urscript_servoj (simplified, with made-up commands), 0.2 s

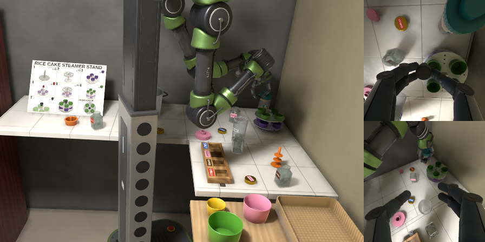R joints -6 -5 138 66 -108 69, 431 -20 1246, 54 55 -64, 72 -70 0, 54, tips 0 -36 145, 12 35 147, -12 35 146. L joints 0 24 84 15 -74 155, 660 194 1071, -5 2 -100, 90 -42 -5, 22, tips 0 20 145, 12 -19 146, -12 -19 146. Torso joints 817. Base. Camera -481 -1343 1708, 36 84 -41, 93 -37 8
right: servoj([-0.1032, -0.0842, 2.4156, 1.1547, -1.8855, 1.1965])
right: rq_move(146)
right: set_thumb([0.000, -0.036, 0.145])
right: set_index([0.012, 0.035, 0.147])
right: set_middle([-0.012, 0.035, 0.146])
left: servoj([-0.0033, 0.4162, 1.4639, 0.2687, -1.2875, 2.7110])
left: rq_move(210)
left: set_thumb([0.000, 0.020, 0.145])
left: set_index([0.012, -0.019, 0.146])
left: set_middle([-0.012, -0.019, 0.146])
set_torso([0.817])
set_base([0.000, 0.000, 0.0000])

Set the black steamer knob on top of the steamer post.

right: rq_move(145)
left: servoj([-0.1063, 0.5043, 1.3289, 0.2039, -1.1907, 2.8297])
left: rq_move(240)
left: set_thumb([0.000, 0.008, 0.140])
left: set_index([0.012, -0.009, 0.143])
left: set_middle([-0.012, -0.009, 0.143])
set_base([0.000, 0.000, -0.0002])
